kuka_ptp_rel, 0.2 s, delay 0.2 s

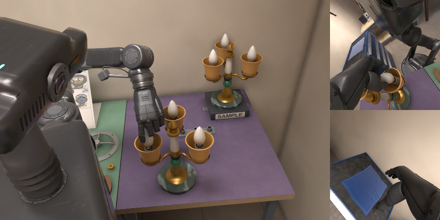R joints 18 109 19 87 108 -90 3, 337 -518 511, 0 0 -100, 100 0 1, 96, tips 15 -12 123, 21 106 124, 4 106 125, -13 107 122, -28 104 102. L joints 89 92 -76 135 130 -78 -58, 211 261 266, 0 1 -100, 18 98 1, 7, tips 4 -32 124, 27 -63 125, 6 -45 69, -10 -42 62, -21 -41 55. Torso joints 377. Base. Camera 91 -308 811, 24 74 -62, 93 -37 -8

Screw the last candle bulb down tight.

R: PTP_REL {A1 0.07, A2 -0.02, A3 -0.01, A4 0.03, A5 -0.02, A6 -0.04, A7 0.02}
L: GRIP(7.5)
L: SET_thumb({thumb_x -4.0, thumb_y 4.0, thumb_z 0.0})
L: SET_index({index_x 4.3, index_y -2.3, index_z 0.1})
